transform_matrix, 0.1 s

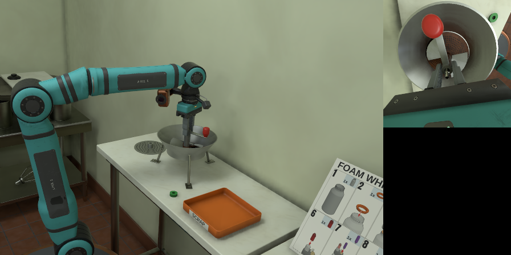R 503 43 168, 0 1 -100, -77 -64 -1, 24. Camera 67 -1234 725, 31 88 -37, 95 -30 7
matrix: 0.643 -0.766 0.003 0.503 -0.766 -0.643 0.005 0.043 -0.002 -0.006 -1.000 0.168; gripper: 0.024

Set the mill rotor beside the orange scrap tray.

matrix: 0.643 -0.766 0.003 0.503 -0.766 -0.642 0.005 0.043 -0.002 -0.006 -1.000 0.178; gripper: 0.013
